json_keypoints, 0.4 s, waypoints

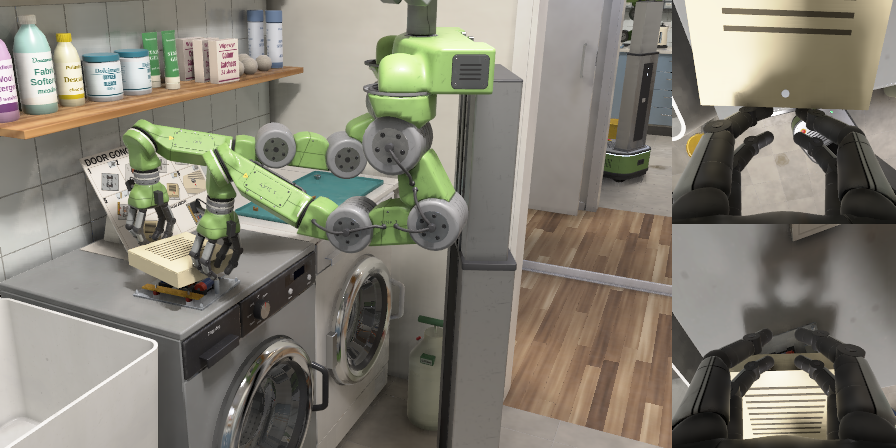R 669 -100 955, 2 -2 -100, -64 -77 1, 24, tips 18 -20 147, 18 20 146, -18 20 146, -18 -20 147. L 479 56 948, 14 -10 -98, -63 -78 -1, 24, tips 18 20 147, 18 -20 147, -18 -20 146, -18 20 146. Base. Camera 145 1489 1573, 4 -94 -34, -100 -4 0
{"right": {"points": [666.8, -97.0, 1075.1, 682.6, -82.7, 955.0, 654.8, -116.5, 955.3], "thumb": [18.4, -19.8, 146.7], "index": [18.4, 19.9, 146.3], "middle": [-18.4, 20.0, 146.5], "ring": [-18.4, -20.3, 146.6]}, "left": {"points": [461.7, 68.7, 1066.1, 465.1, 39.2, 947.8, 492.7, 73.2, 948.2], "thumb": [18.2, 19.9, 147.0], "index": [18.4, -19.9, 146.8], "middle": [-18.4, -19.8, 146.4], "ring": [-18.4, 19.8, 146.4]}, "base": [0.0, 0.0, 0.000]}

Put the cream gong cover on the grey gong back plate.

{"right": {"points": [675.2, -75.2, 1074.4, 690.1, -58.0, 954.5, 671.9, -97.9, 954.6], "thumb": [18.4, -20.0, 146.8], "index": [18.4, 20.2, 146.4], "middle": [-18.4, 21.9, 147.0], "ring": [-18.4, -22.9, 146.8]}, "left": {"points": [440.1, 30.2, 1065.6, 455.2, -0.4, 948.5, 473.2, 38.9, 948.6], "thumb": [19.1, 20.0, 147.2], "index": [18.4, -19.4, 146.7], "middle": [-18.4, -19.6, 146.6], "ring": [-18.4, 19.6, 146.6]}, "base": [0.0, 0.3, 0.000]}
